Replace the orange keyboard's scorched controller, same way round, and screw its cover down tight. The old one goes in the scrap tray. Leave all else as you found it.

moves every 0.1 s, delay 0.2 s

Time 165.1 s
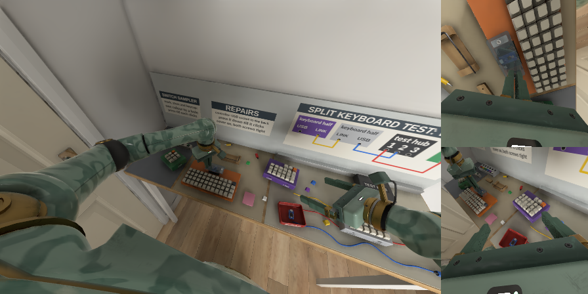C547 R572607305457558569585500553109e622580200 L484639352500600500408500461005e422579315 E521547

L500499499500554500500
L500499499500554500500
L500499500499555500500
L500499500499555500500
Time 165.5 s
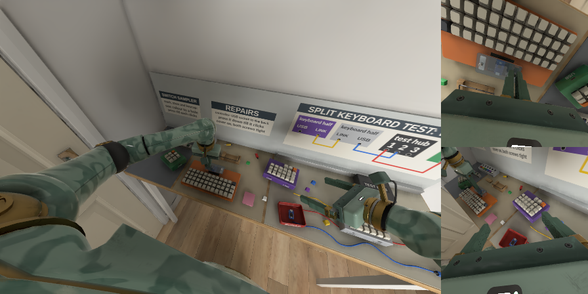C547 R572607305457558569585500553109e622580200 L484639351500600501405499531005e422580314 E521547

L500499500500554500500
L500499500500554500500
L500499500500554500500
L500499500500554500500
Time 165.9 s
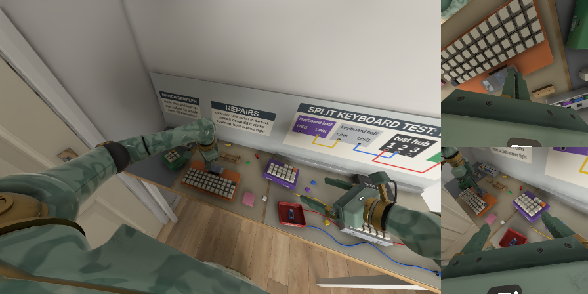C547 R572607305457558569585500553109e622580200 L484639352500600500470500595005e422580314 E521547

L500499500500554500500e500504498
L500499500500554499500
L500499500500554499500
L500499500500554500500
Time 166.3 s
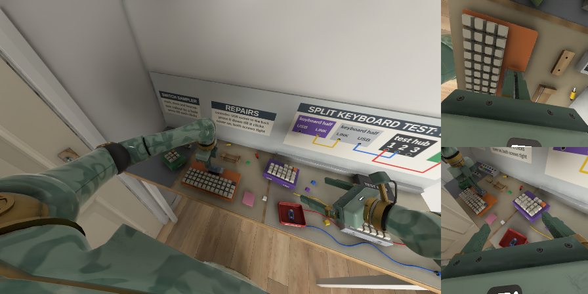C547 R572607305457558569585500553109e622580200 L484638351500600500550500587005e422581314 E521547

L500499500500554500500
L500499500500555500500
L500499500500555500500
L500499500500554500500
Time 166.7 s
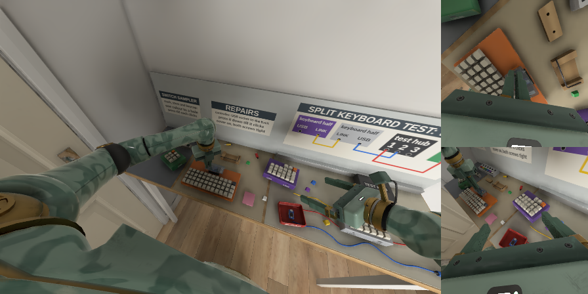C547 R572607305457558569585500553109e622580200 L484639351499600500598500521005e422581314 E521547

L500499500500554500500
L500499500500554500500
L501499500499554500500
L501499500499554500500e502503498
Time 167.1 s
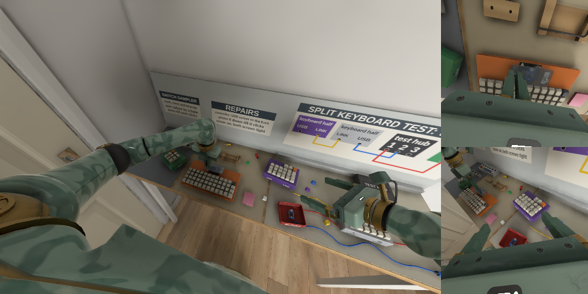C547 R572607305457558569585500553109e622580200 L484639351499600501587501451005e422582313 E521547

L501499500500555499500
L501499500500551499500
L501499500500531500500
L501499500500511500500
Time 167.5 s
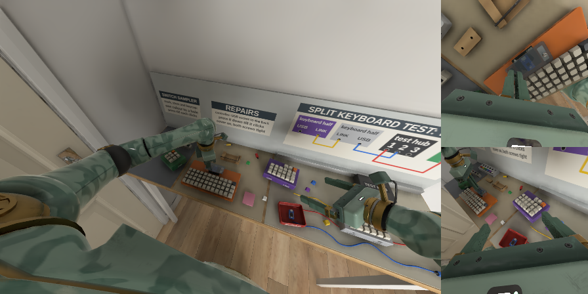C547 R572607305457558569585500553109e622580200 L484639351500600501514501401005e423583313 E521547

hold
hold
L501499500500476500510
L501499500500453500508
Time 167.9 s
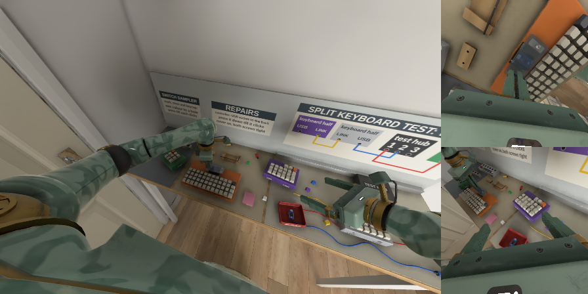C547 R572607305457558569585500553109e622580200 L484639351499600501504501400005e423583313 E521547

L501499500500445499500
L499500500501445500500
L499500500501445500500
L500499499500445500500
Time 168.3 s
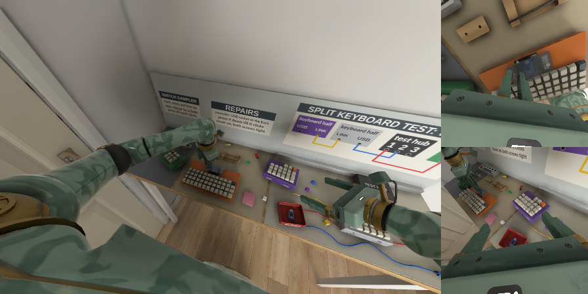C547 R572607305457558569585500553109e622580200 L484639352500600500572501431013e422582313 E521547

L500499499500446500500e501501499
L500500500500446500500
L500500499500446500500
L500499500500446500500
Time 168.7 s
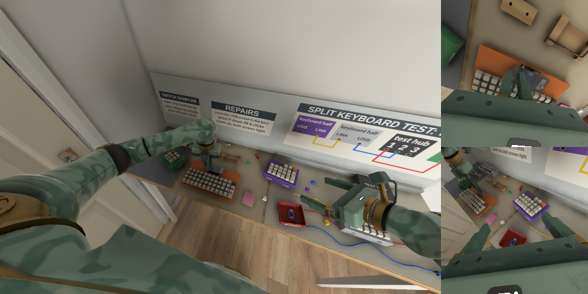C547 R572607305457558569585500553109e622580200 L484639352500600500600500497013e422582313 E521547

L500499500500445500500
L500500500500445501500
L499500499500446501500
L499500499501446500500
